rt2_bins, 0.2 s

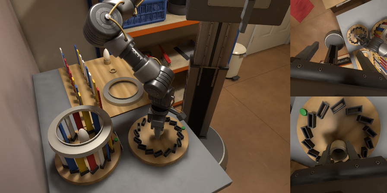R 413 -241 64, 0 0 -100, 100 -9 0, 40. L 457 -1 546, 0 0 -100, 0 -100 0, 110. Base. Camera 954 -221 759, -72 -10 -68, -14 99 0

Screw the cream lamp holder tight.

0 128 128 129 128 129 85 181 128 128 128 128 128 128 0 128 128 128
